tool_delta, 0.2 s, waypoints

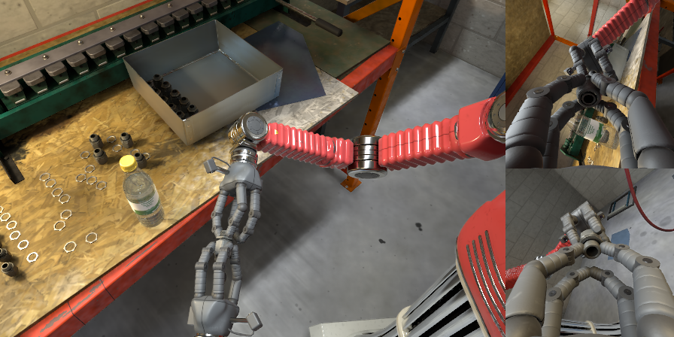R -46 652 346, -12 23 -97, -62 74 26, 18, tips 19 -13 145, 18 20 147, -18 5 146, -18 -5 146. L -66 651 308, 10 -17 98, 34 93 13, 5, tips 19 9 147, 18 -13 147, -18 -11 148, -18 10 147. Camera 816, -1 79 62, 100 1 0

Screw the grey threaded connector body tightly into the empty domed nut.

R500499500500500509485t500516492i500473489m500476486r500524486 L500500500500501509495t499488495i500515494m500516493r500486494
